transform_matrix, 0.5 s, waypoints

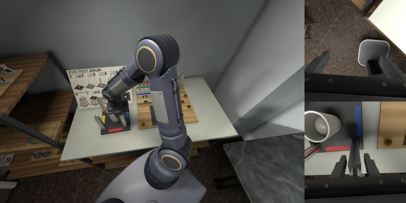R 420 -155 990, 0 0 -100, -52 -85 0, 38. L 424 332 1173, 0 0 -100, 0 -100 0, 110. Base. Head -42 52. Camera 28 -50 1601, 46 -41 -79, -67 -74 0
right matrix: 0.855 -0.519 -0.002 0.420 -0.519 -0.855 0.002 -0.155 -0.002 -0.001 -1.000 0.990; gripper: 0.038
left matrix: 1.000 0.000 -0.002 0.424 0.000 -1.000 -0.001 0.332 -0.002 0.001 -1.000 1.173; gripper: 0.110
base: 0.000 0.000 0.000
head: -0.737 0.907

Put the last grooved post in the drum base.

right matrix: 0.854 -0.520 0.000 0.420 -0.520 -0.854 0.002 -0.156 -0.002 -0.002 -1.000 1.027
left matrix: 1.000 0.000 -0.001 0.423 0.000 -1.000 -0.001 0.332 -0.001 0.001 -1.000 1.173
